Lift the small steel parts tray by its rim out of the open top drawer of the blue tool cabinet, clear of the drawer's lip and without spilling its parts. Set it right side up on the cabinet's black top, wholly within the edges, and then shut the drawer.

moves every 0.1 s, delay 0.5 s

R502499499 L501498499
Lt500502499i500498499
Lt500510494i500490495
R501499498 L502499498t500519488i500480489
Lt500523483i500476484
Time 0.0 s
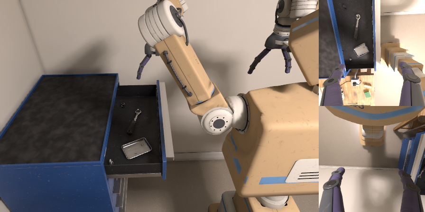C538 R609611448500600500400500494126t500426646i500574647e658548416 L500619447500600500600500506126t500575646i500426647e504550392

Lt500519485i500480486
Lt500510491
Lt500503497
hold
Lt500498501i500501501
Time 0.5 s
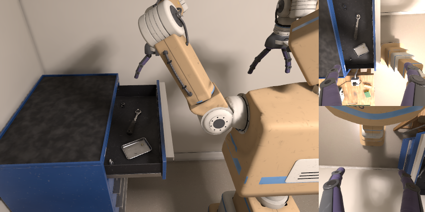C538 R609611448500600500400500494126t500426646i500574647e658548416 L500619447500600500600500506126t500588638i500413640e505550392

L499503498501499500500t500488510i500513508
L496511497501498500500e493504496
L492523494501495501500t500488510i500511506e486509493
L488533492502493501500i500509506
L485541491503492501500t500494504i500506504
L484544491503491501500t500495503i500505504
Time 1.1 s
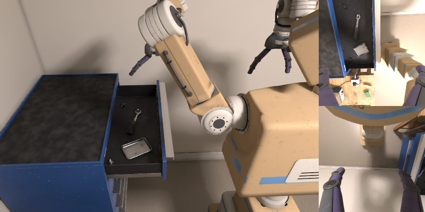C538 R609611448500600500400500494126t500426646i500574647e658548415 L500619447500600500600500506126t500599629i500400631e504550391

L484546491503491501500t500496502i500505502e475524494
L484547490503491501500t500488505i500517507e478523494
L484545490503490501500t500496502i500508504
L483546490503490501500t500491504i500517506
L483546490503490501500t500506498i500492497
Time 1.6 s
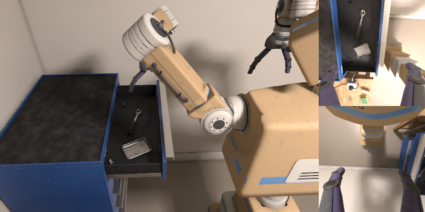C538 R609611448500600500400500494126t500426646i500574647e658548415 L493638444499600503598501519126t500585640i500415640e492560387

L483547490503489502500
L484547490503490502500
L485546491503493502500
L487542492502495501500
L490534493501497501500
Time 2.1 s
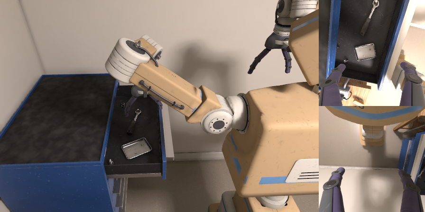C538 R609611448500600500400500494126t500426646i500574647e658548416 L483663440497600507593500536126t500576644i500429646e480574383

L493525495501498501500
L496516497e496517500
L499507498e497512498
L500501498
hold
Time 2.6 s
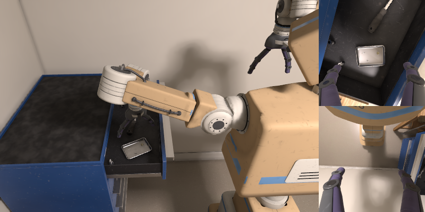C538 R609611448500600500400500494126t500426646i500574647e658548416 L476686436495599510588500547126t500583641i500418642e474590382

hold
hold
hold
hold
L502497498
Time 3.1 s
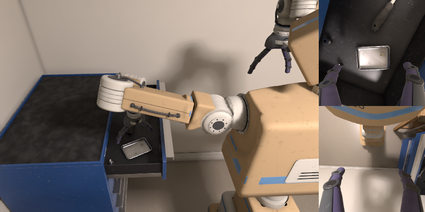C538 R609611448500600500400500494126t500426646i500574647e658548416 L474691435494599511588500548126t500583641i500418642e472594381

hold
L502497498
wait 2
L502507499500499500500
L502518499
L502530500
L502536499e494552496
L502533498
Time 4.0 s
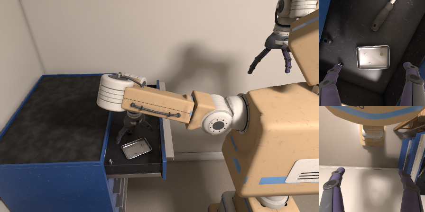C538 R609611448500600500400500494126t500426646i500574647e658548416 L474691435494599511588500548126t500583641i500418642e473593381

L502525499t500493504i500505503
L502514498
L502507499t500494503i500505503
Li500505503
Lt500498501i500505502
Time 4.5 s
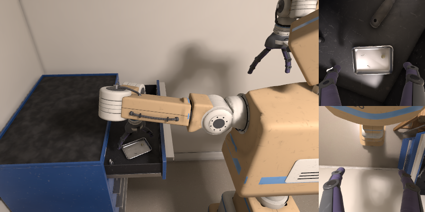C538 R609611448500600500400500494126t500426646i500574647e658548416 L475703435494599510587500549126t500583641i500418642e471607381

Lt500498501i500505502
Lt500497501i500505501
Lt500496500i500506500
Lt500496500
Lt500496502i500506503
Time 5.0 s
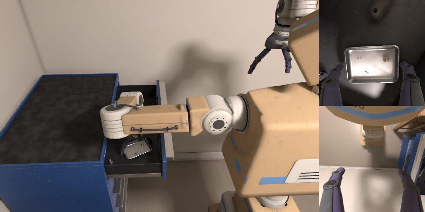C538 R609611448500600500400500494126t500426646i500574647e658548416 L475711435494599511587500549126t500576645i500423645e471619380

Lt500489504i500517505
Lt500482505i500529506
Lt500482505i500529505
L501493498t500481504i500529504
L501485498
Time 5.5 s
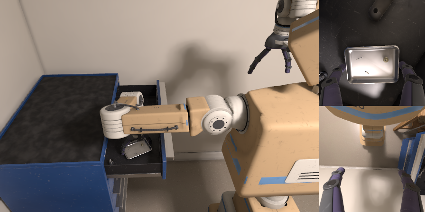C538 R609611448500600500400500494126t500426646i500574647e658548416 L475711435494599511587500549126t500573645i500429646e471619380

L501473499
L501464500
L501455499
L500451498
L498449498
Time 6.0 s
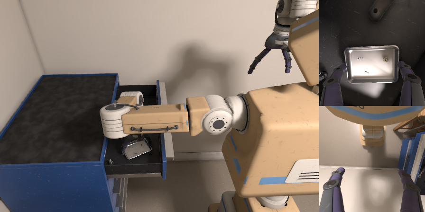C538 R609611448500600500400500494126t500426646i500574647e658548416 L475710435494599511587500549124t500572647i500431647e471617380

L497450498
L496452499
L496457499
L497467499
L497477499
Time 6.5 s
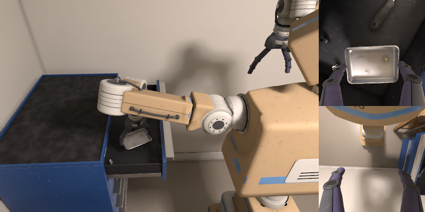C538 R609611448500600500400500494126t500426646i500574647e658548416 L475692435493599511587501549124t500571647i500431647e472595381

L499487499
L500494498
hold
hold
hold
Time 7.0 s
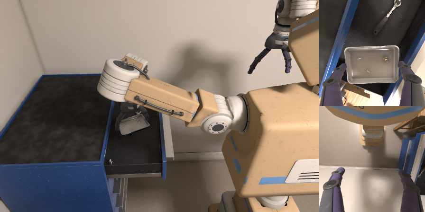C538 R609611448500600500400500494126t500426646i500574647e658548416 L473670435494599511587500549124t500571647i500431647e477580377

hold
L493498497
L484498495
L473497492
L463496489
L456496487
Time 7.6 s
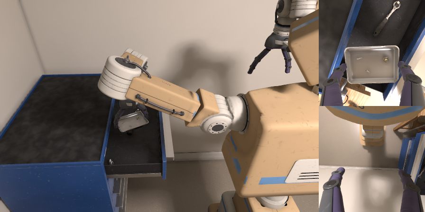C538 R609611448500600500400500494126t500426646i500574647e658548416 L472667435494599511587500549124t500571647i500431647e478578376

L452497486
L450498485
L450498485
L449498485500499501500e499502522
L449500486e501502529
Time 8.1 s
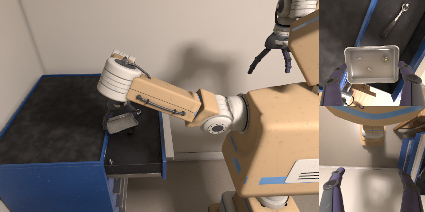C538 R609611448500600500400500494126t500426646i500574647e658548416 L456666431494599511587500548124t500571647i500431647e478579374

L452503487e500507532
L458507488e497516529
L473513491e495520518
L488518494e495517508
L497516497
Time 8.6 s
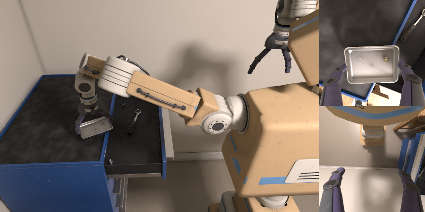C538 R609611448500600500400500494126t500426646i500574647e658548416 L429667423495599511587499549124t500571647i500431647e477580383

L501510499t500486503i500521504
L502504500t500495501i500507502
Lt500501500i500499500
Lt500503500i500497500
Lt500505499i500495499
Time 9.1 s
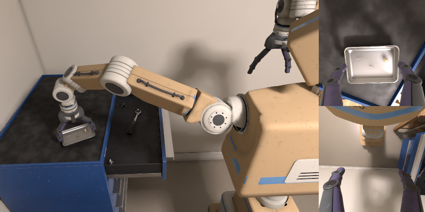C538 R609611448500600500400500494126t500426646i500574647e658548416 L416673420494599510587500549124t500571647i500431647e476586391

Lt500516490i500483490
Lt500526481i500472483
Lt500523482i500474483
Lt500513489i500484489
hold
hold
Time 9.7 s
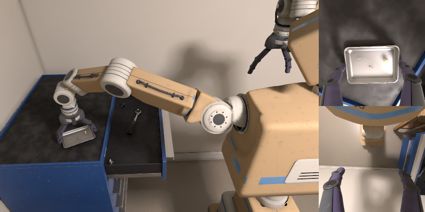C538 R609611448500600500400500494126t500426646i500574647e658548416 L416676420494599511587500549126t500575646i500427647e475587391

Li500499499
hold
hold
hold
hold
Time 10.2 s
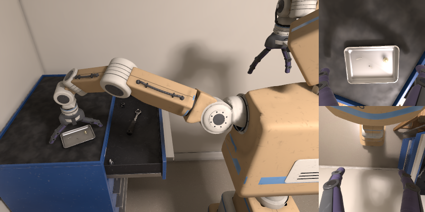C538 R609611448500600500400500494126t500426646i500574647e658548416 L416676420494599511587500549126t500602626i500399629e475587391

L503498498
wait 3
L502488499
L504478499t500494505i500507504e505487503
L513471504500497500500t500488510i500513508
L525473508499493499500i500513508
L539482514499489498500t500487510i500512508
L549494518499486497500t500487509i500513509
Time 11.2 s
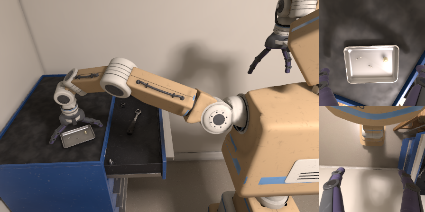C538 R609611448500600500400500494126t500426646i500574647e658548416 L416676420494599511587500549126t500602626i500399629e475587391

L553502521498485497500t500487508i500511507
L553503521498485497500t500494503i500505503
L554502521499485497500t500496502i500507503
L553502520499484496500t500500501i500504502
L553502521499484496500t500499501
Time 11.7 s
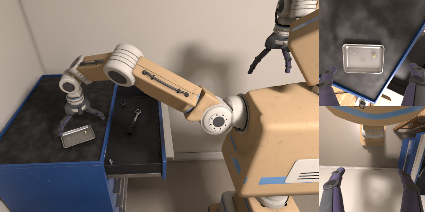C538 R609611448500600500400500494126t500426646i500574647e658548416 L428665425494599509581499559126t500587639i500414639e482573389

L553503521499484496500t500498501i500499500
L554503522499484497500t500497501i500501501
L553503521499484497500
L553502521499485496500
L552502520499485496500
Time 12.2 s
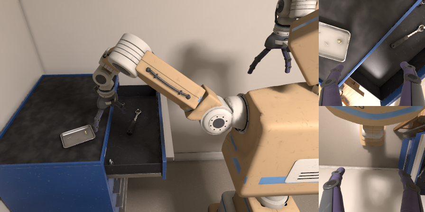C538 R609611448500600500400500494126t500426646i500574647e658548416 L452667435496600505563498577126t500577645i500424645e484569389

L553503520499484496500
L554503521499484496500
L554503522499484497500e512506530
L553503521499484497500e510511530
L552506520499483496500e508516530
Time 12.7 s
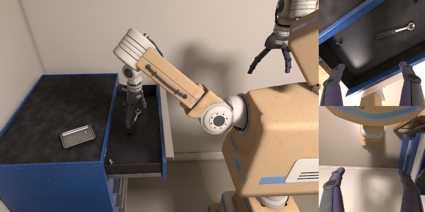C538 R609611448500600500400500494126t500426646i500574647e658548416 L479669447500600502539498592126t500575646i500425646e487569397

L546511519499484496500e510517530
L535524515499488497500
L520533509500494498500
L508531504
L501523500
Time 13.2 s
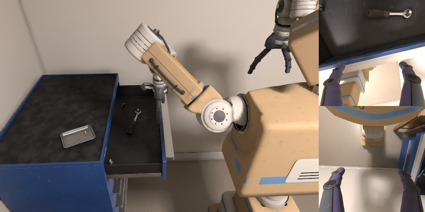C538 R609611448500600500400500494126t500426646i500574647e658548415 L507672459504600500512499599126t500575646i500426647e493571412

L499511499
hold
hold
hold
hold
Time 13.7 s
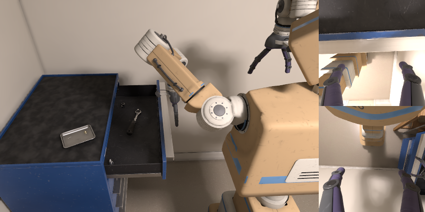C538 R609611448500600500400500494126t500426646i500574647e658548415 L522685466508600499495501600126t500575646i500426647e497580426

hold
L500498499
hold
L500499499
hold
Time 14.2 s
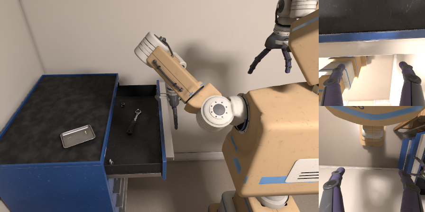C538 R609611448500600500400500494126t500426646i500574647e658548415 L521688466509600500495500600126t500575646i500426647e496582426

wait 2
L494498498500500501500
L485498498500500502500
L478498498500500502500
L474498498500499503500
L465498497500499505500
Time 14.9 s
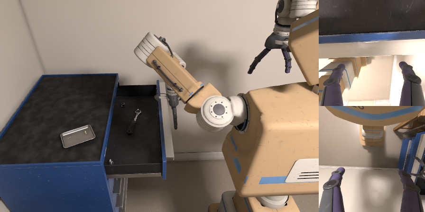C538 R609611448500600500400500494126t500426646i500574647e658548415 L521688466509600500495500600126t500575646i500426647e496582426

L455498497500500505500
L447499496500500505500
L442498496500500506500
L441498496500500507500
L443498496500500507500
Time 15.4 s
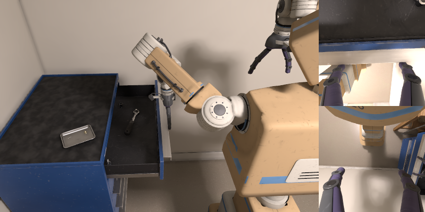C538 R609611448500600500400500494126t500426646i500574647e658548415 L510688465505600500494500600126t500574646i500426647e494582423

L444498496500500507500
L446498496500500507500i500501500
L453498497500500506500
L460498497500500505500t500501500
L471497498500500504500
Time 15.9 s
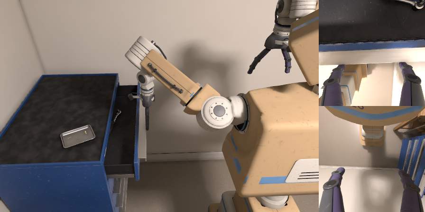C538 R609611448500600500400500494126t500426646i500574647e658548415 L481688464497600499495500600126t500574646i500426646e489583419

L479497498500500504500
L485498499
L489498499500500502500
L494498498
Lt500499500
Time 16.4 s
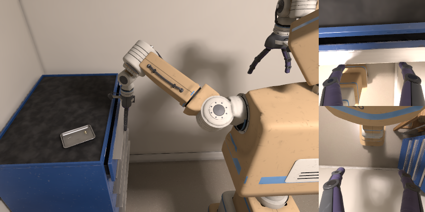C538 R609611448500600500400500494126t500426646i500574647e658548415 L459688462489599499494501600126t500575646i500426646e488587419

hold
Li500499500
L499498498
L506497499
L515494499e500496498
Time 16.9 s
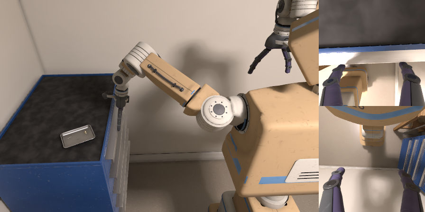C538 R609611448500600500400500494126t500426646i500574647e658548415 L454688462487599498495501600126t500575646i500426646e488588420

L526487500
L531481500
L527480500
L519485499
L509492499
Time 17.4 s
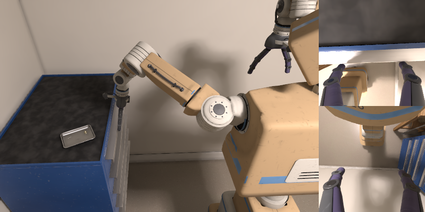C538 R608611448500600500400500494126t500426646i500574647e658548415 L455688462486599498494501600126t500574646i500426646e488588420

hold
L501498499
hold
hold
hold
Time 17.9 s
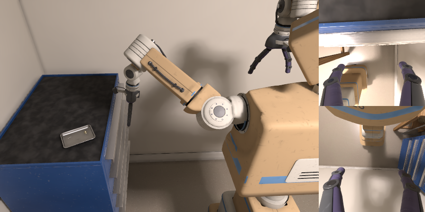C538 R609611448500600500400500494126t500426646i500574647e658548416 L467680463486599499494500600126t500574646i500425646e489581417

L502498499
hold
hold
hold
hold
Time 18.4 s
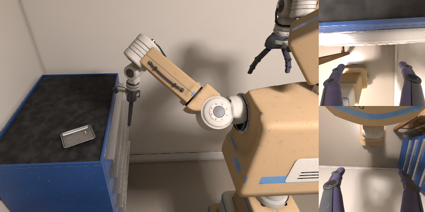C538 R609611448500600500400500494126t500426646i500574647e658548416 L467680463486599498494501600126t500574646i500425646e490580418

hold
hold
hold
hold
hold
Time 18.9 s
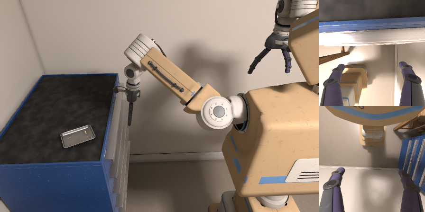C538 R609611448500600500400500494126t500426646i500574647e658548416 L467680463486599498494501600126t500574646i500425646e490580418

hold
hold
hold
hold
hold
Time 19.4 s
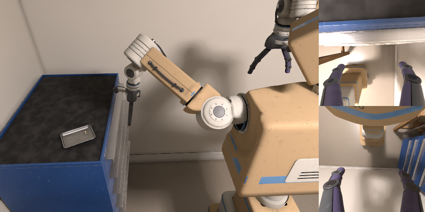C538 R609611448500600500400500494126t500426646i500574647e658548416 L467680463486599498494501600126t500574646i500425646e490580418

done
